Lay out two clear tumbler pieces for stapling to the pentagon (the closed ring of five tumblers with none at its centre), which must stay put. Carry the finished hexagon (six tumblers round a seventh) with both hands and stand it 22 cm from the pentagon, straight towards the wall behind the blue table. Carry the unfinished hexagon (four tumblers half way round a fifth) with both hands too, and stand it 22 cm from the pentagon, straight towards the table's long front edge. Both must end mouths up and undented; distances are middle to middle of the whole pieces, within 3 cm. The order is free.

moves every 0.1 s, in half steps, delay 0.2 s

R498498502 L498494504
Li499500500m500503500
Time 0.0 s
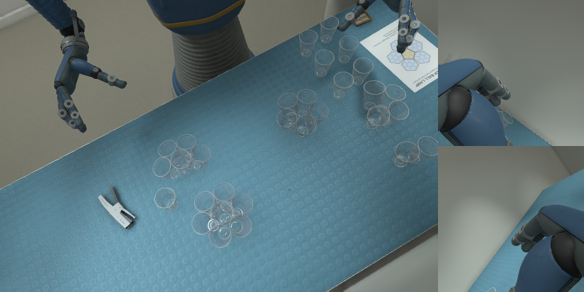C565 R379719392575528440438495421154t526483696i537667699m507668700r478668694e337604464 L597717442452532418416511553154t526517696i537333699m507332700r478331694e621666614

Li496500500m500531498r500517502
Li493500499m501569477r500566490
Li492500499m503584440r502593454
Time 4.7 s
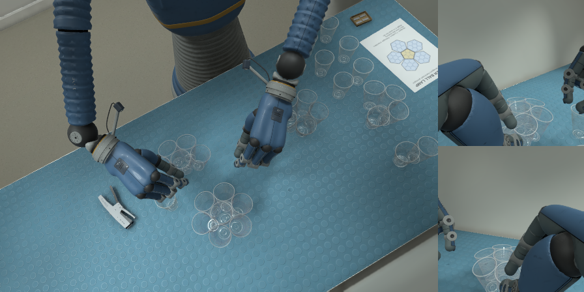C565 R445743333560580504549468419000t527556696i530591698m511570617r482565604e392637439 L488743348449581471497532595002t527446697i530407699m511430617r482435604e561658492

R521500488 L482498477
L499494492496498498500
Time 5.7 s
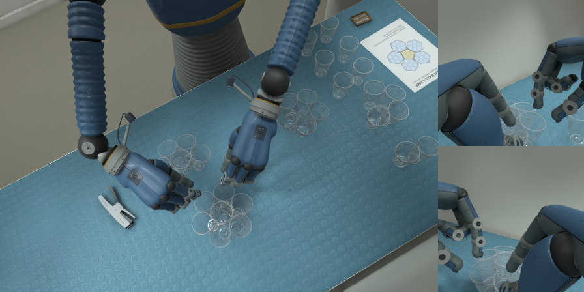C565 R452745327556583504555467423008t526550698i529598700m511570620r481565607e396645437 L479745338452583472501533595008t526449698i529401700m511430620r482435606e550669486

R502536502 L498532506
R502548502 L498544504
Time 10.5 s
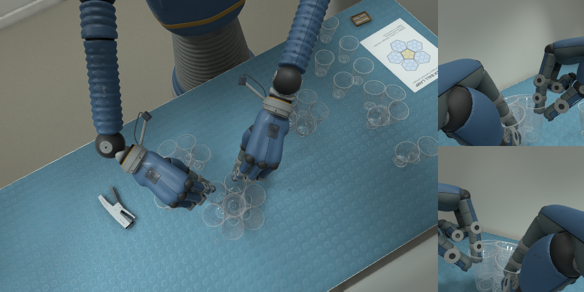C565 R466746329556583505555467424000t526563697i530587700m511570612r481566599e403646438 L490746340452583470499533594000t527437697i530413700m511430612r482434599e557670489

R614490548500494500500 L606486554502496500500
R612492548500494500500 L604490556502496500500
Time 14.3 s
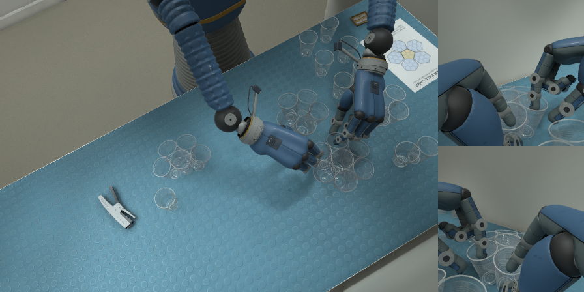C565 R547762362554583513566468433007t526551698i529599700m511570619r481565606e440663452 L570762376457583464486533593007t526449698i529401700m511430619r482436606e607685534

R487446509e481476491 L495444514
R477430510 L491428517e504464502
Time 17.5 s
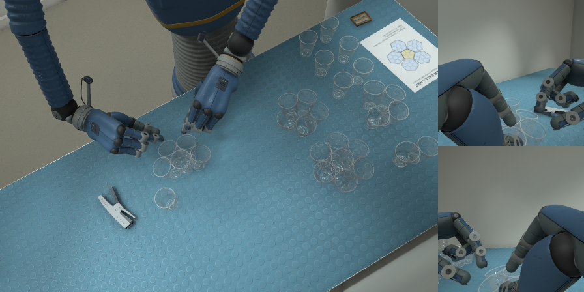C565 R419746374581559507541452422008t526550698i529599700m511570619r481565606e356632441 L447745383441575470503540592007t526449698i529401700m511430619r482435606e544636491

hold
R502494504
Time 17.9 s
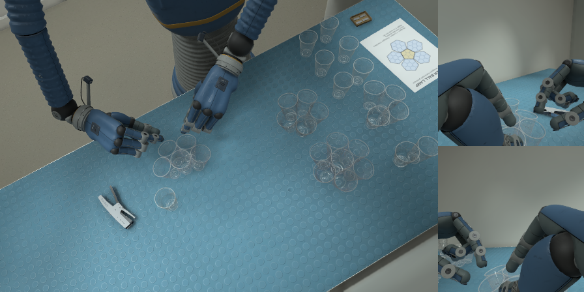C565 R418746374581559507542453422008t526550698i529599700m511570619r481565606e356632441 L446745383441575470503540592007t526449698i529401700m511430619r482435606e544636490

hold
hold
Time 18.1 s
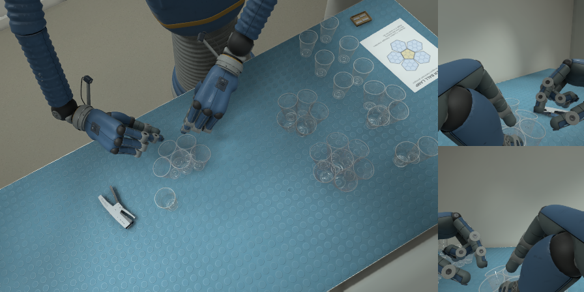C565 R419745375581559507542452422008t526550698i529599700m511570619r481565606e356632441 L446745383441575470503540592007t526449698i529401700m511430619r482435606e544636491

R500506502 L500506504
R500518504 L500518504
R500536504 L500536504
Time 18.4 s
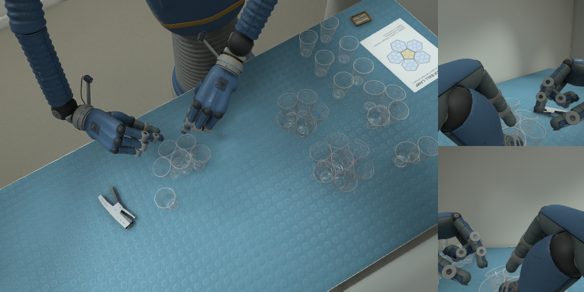C565 R419745375581559507542453422008t526550698i529599700m511570619r481565606e356632441 L446745383441575470503540592007t526449698i529401700m511430619r482435606e544636491

R502546502 L500548502
R504548500 L500550498
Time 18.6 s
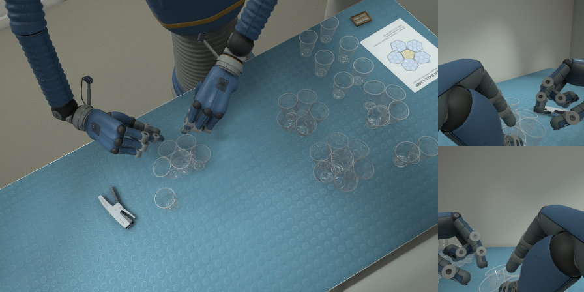C565 R419747375580559507542453423008t526550698i529599700m511570619r481565606e356633440 L446746383441575470503539592007t526449698i529401700m511430619r482435606e544637490

R506542498 L500544494
R508536497 L499534492
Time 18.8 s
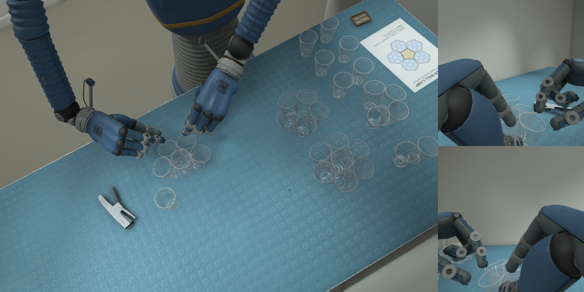C565 R419751375580559507542453423008t526550698i529599700m511570619r481565606e356637439 L446751383441575470503539592007t526449698i529401700m511430619r482435606e544641489

R508528495 L500528494
R510526495 L500524494
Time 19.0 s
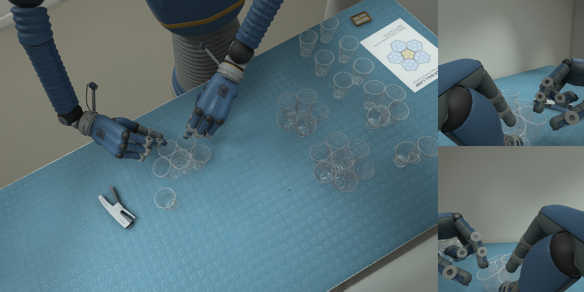C565 R419756374581559508542452423008t526550698i529599700m511570619r481565606e356642437 L446756382440575470503539592007t526449698i529401700m511430619r482435606e544647487

R510518495 L500522494
R506512498 L500512494
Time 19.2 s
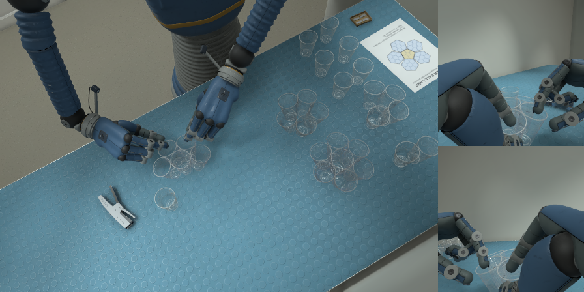C565 R420759374581559508542453422008t526550698i529599700m511570619r481565606e357644437 L446758382440574470503540592007t526449698i529401700m511430619r482435606e544648487

hold
hold
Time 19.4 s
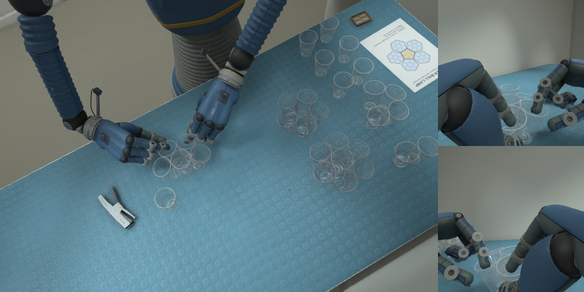C565 R421762373581559508542453423008t526550698i529599700m511570619r481565606e357647436 L446761380440574470503539592007t526449698i529401700m511430619r482435606e543651486

hold
hold
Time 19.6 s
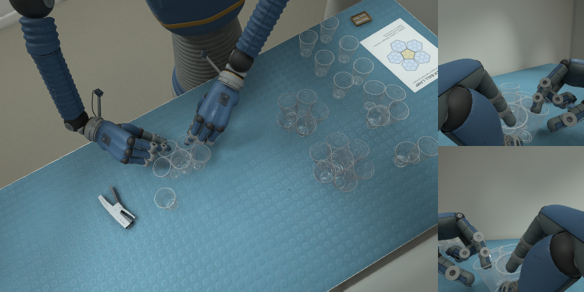C565 R421762373581559507542452422008t526550698i529599700m511570619r481565606e357647436 L446762380440574470503539592007t526449698i529401700m511430619r482435606e543651486

hold
hold
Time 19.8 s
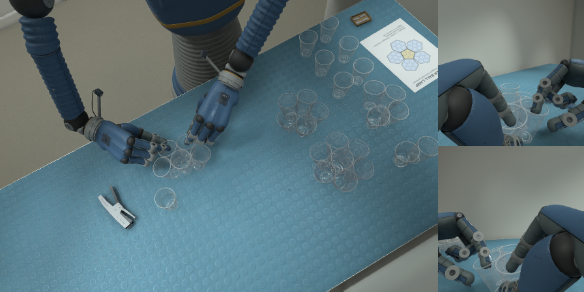C565 R421762373581559507542452422008t526550698i529599700m511570619r481565606e357647436 L446762380440574470503540592007t526449698i529401700m511430619r482435606e543651486

R502496504 L502494504
L502492506
hold
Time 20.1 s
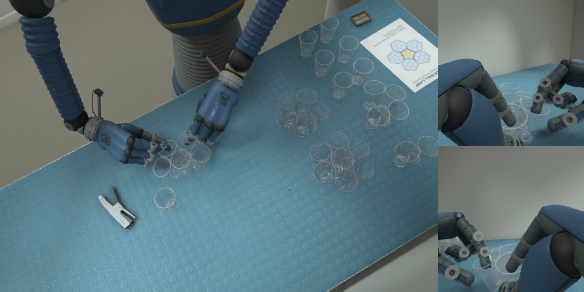C565 R421762373581559507542453422008t526550698i529599700m511570619r481565606e357647436 L446762380441575470503540592007t526449698i529401700m511430619r482435606e543651486

hold
hold
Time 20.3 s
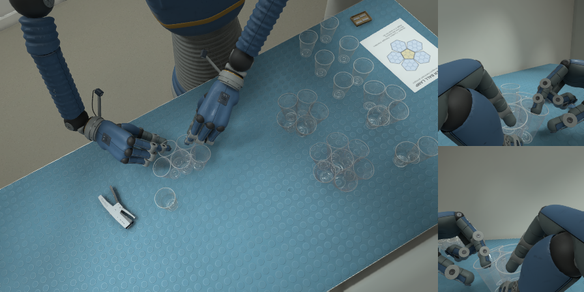C565 R421762373581559507542453422008t526550698i529599700m511570619r481565606e357647436 L446761380441575470503540592007t526449698i529401700m511430619r482435606e543651486

Rt500503500i500496500 Lt500497500i500503500
Rt500505500i500494500 Lt500495500i500505500
Ri500494500 Li500505500
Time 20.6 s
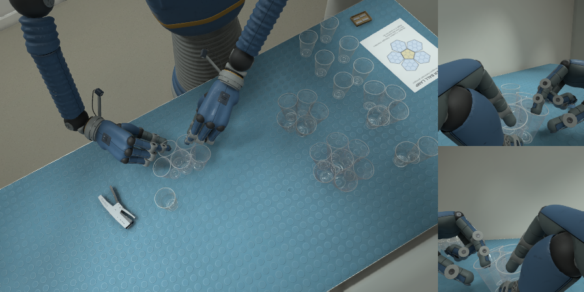C565 R421762373581559507542453422007t526551698i529598700m511570619r481565606e357647436 L446761381441575470503540592007t526448698i529402700m511430619r482435606e543651486

Rt500504500i501493500 Lt500496500i500505500
Rt500504500i501494500 Lt500496500i501505500
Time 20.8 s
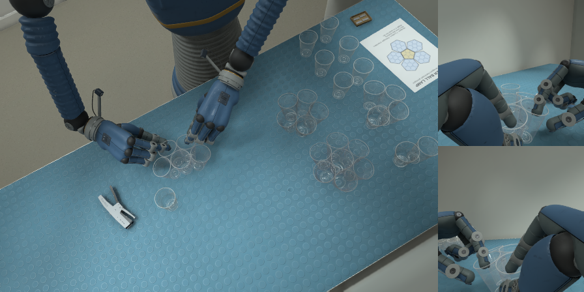C565 R421762373581559507542453422001t526555698i529594701m511570619r481565606e357647436 L446761381441575470503540592001t526445698i529406700m511430619r482435606e543651486

Rt500504500i501493500 Lt500496500i501505500
Rt500504500i501495500 Lt500496500i501505500
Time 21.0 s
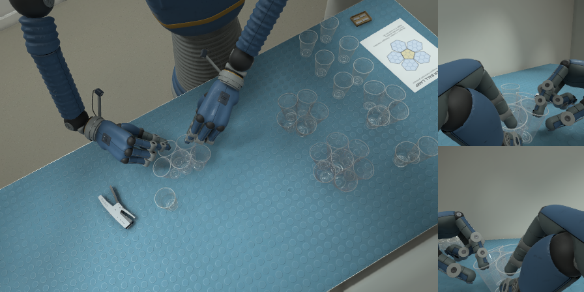C565 R421762373581559507542453422000t526556698i530591701m511570619r481565606e357647436 L446761381441575470503540592000t526443698i529408700m511430619r482435606e543651486

Rt500504500 Lt500496500i500505500
Rt500504500 Lt500496500i500504500
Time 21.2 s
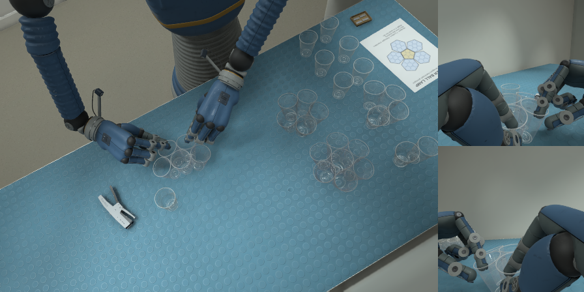C565 R421762373581559507542453422000t526559698i530586701m511570619r481565606e357647436 L446761381441575470503540592000t527440698i530412700m511430619r482435606e543651486

R502490504t500501500i500496499 L502490504t500500499i500502500
R504480506t500501499i500494498m500500497r500500497 L503480508t500498499i500503499m500500498r500500498
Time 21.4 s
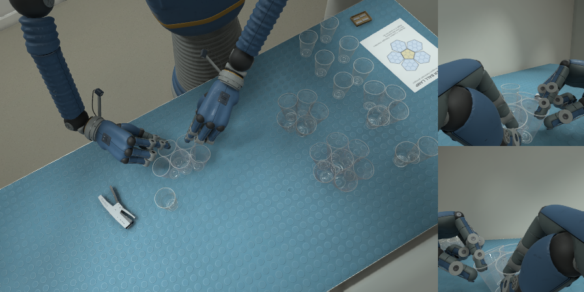C565 R421762373581559507542453422000t526561698i531586701m511570619r481565606e357647436 L446761381441575470503540592000t526439698i530413701m511430619r482435606e543651486

R511468511m500500495r500500495 L509468513m500500496r500500496
R515458519t501504499i501495499m500499495 L513458519t500496500i500504499m500500495r500500495
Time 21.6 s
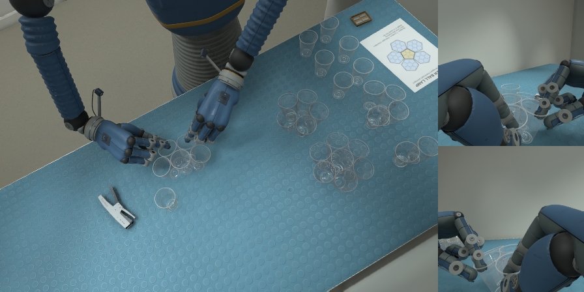C565 R421762373581559507541453422000t526560698i530585701m511570619r481565606e357647436 L446761381441575470503540592000t526439698i530414701m511430619r482435606e543651486

R516462521m500500496r500501496 L517462519m500500496r500499496
R515470519 L515472517m500500497r500499497
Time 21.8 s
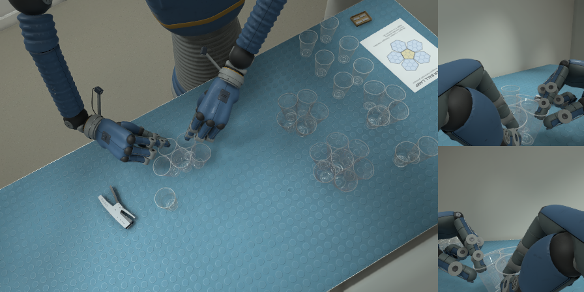C565 R422759374581559507541452422000t526560698i531584700m511570615r481565602e357644436 L447758382441574470503540592000t526439698i530414701m511430616r482435603e544649487

R509484511 L509484509m500500498
hold
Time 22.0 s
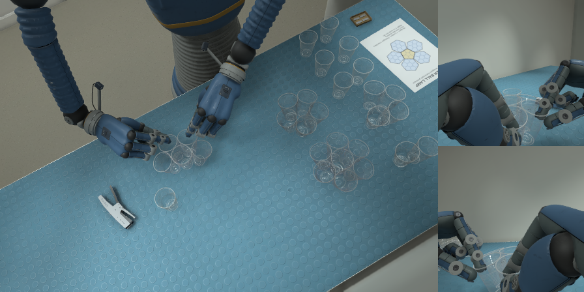C565 R423756375580559506541452422000t527560698i531584700m511570613r481565600e358640437 L448755383441574469503540592000t526439698i530414701m511430614r482435601e545645488

hold
L500496504
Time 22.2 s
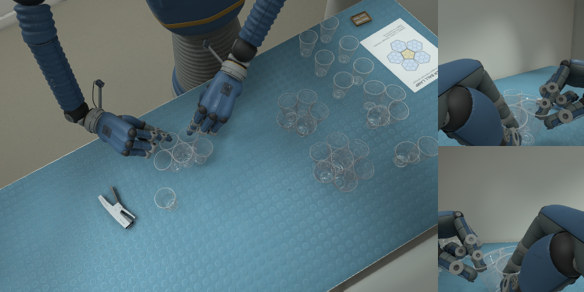C565 R424755376580559507541453422000t527560698i531584700m511570613r481566600e358639438 L449754384441575470503540592000t526439698i530414701m511430612r482434600e546643489

Rt500504499m500500499r500500499
hold
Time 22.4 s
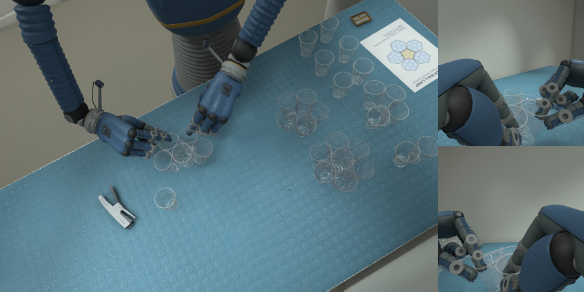C565 R424755376580559507542453422000t527560698i531584700m511570613r481566600e358639438 L449754384441575470503539592000t526439698i530414701m511430612r482434600e546643489

hold
R507490510 L507490508
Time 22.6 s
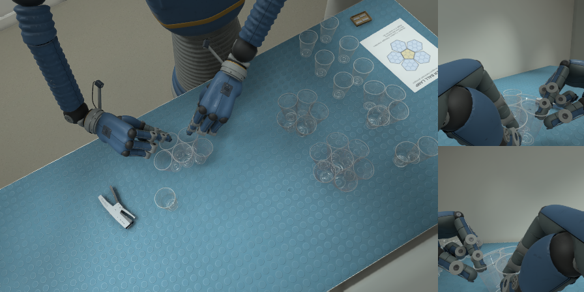C565 R424755376581559507542453422000t527560698i531584700m511570612r481566599e358639438 L449754384441575470503540592000t526439698i530414701m511430612r482434600e546643489

R515486517 L513486517
R531478534 L528478532500502500500
R544476549500502500500 L544478547
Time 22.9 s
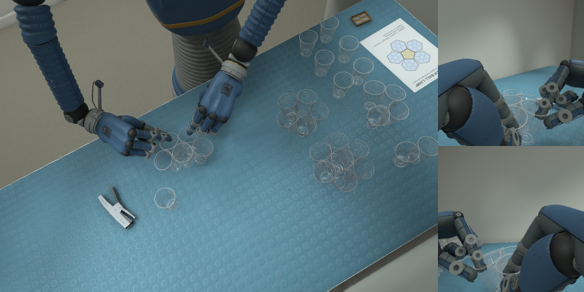C565 R424754376581559507541453422000t527560698i531584700m511570612r481566599e358638438 L450754384441575470503539592000t526439698i530414701m511430612r482434600e547642490

R559478568 L561480562
R572484579 L570488577500504502500
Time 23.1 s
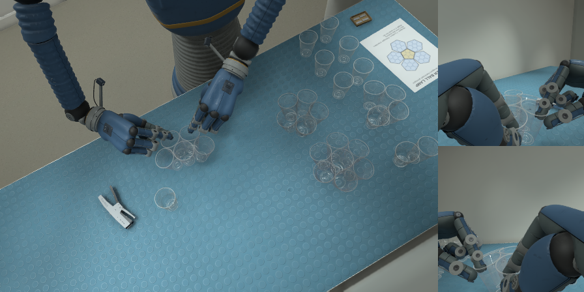C565 R426753378581559507541453422000t527560698i531584700m511570612r481566599e359636439 L451752386441575470503540592000t526439698i530414701m511430612r482434600e549641490

R579492586500500500500 L578492584
R581494588502500500500 L581494586500506502500
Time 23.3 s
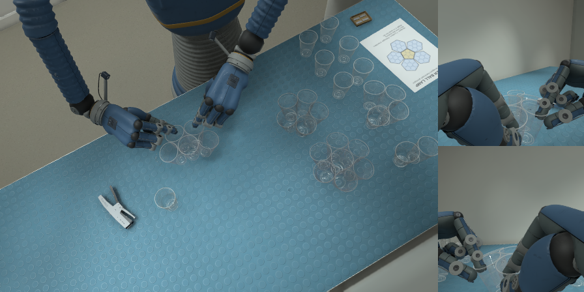C565 R430751383581559506540452422000t527561698i531584701m511570612r481566599e360633440 L456751391441575470503540592000t526439698i530414701m511430612r482434600e553638493

R581494590502500500500 L581496586502506500500
R581494592502500500500 L581496586502506500500
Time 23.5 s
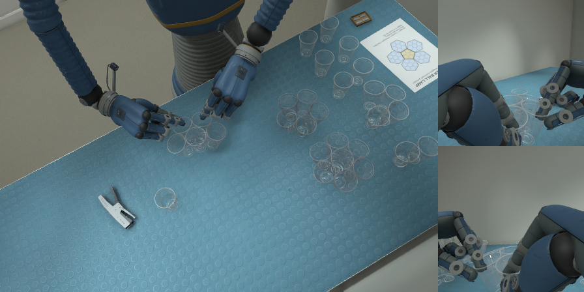C565 R439751393581559505540452421000t527561698i531584701m511570612r481566599e364629441 L465750400440574469504541591000t526439698i530414701m511430612r482434600e565636500

R581494592500502500500 L581496588502506500500
R581496592 L581498588502508502500
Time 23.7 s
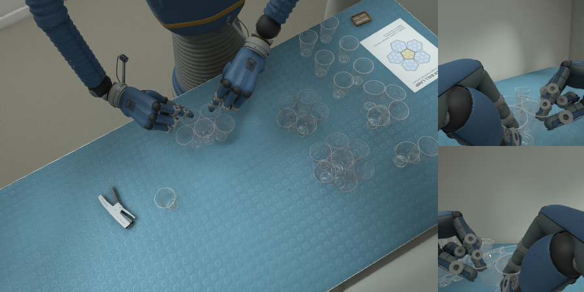C565 R444751398581559505539453421000t527560698i531584701m511570612r481566599e366628441 L470750405440574470504541591000t526439698i530414701m511430612r482434600e569636502

R581496590500500498500 L581498586
R581498590502500498500 L583500586
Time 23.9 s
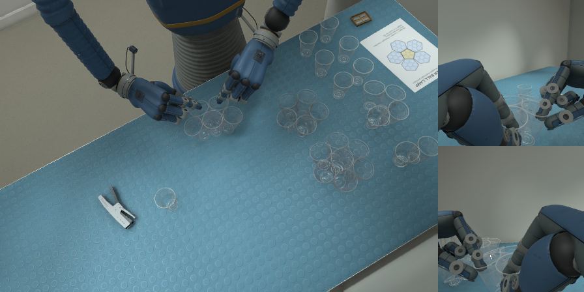C565 R452750406580559504538453420000t527561698i531584701m511570612r481566599e369627441 L477749413440574470505541591000t526439698i530414701m511430612r482434600e576635508

R583498590 L583500588502506502500
R583498592500500498500 L581500588502506500500
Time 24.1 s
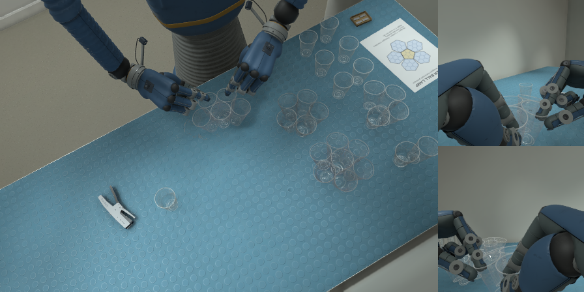C565 R459750414580559502537453420000t527561698i531584701m511570612r481566599e373627441 L485749420439574471507541591000t526439698i530414701m511430612r482434600e585635515

R581498592500500498500 L581502588502508500500
R581500592 L581502586
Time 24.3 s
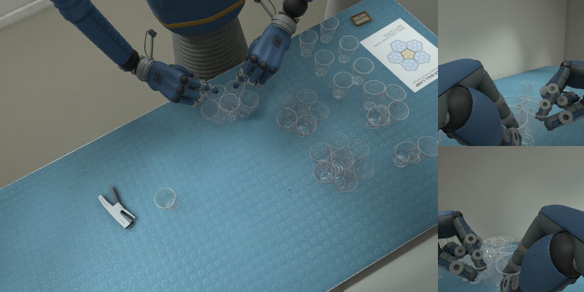C565 R466750422581559502536453420000t527560698i531584701m511570612r481566599e377628441 L492749428439574472507541591000t526439698i530414701m511430612r482434600e592636523

R581500590502502498500 L581504586
R581502590e582532500 L581504586504504502500
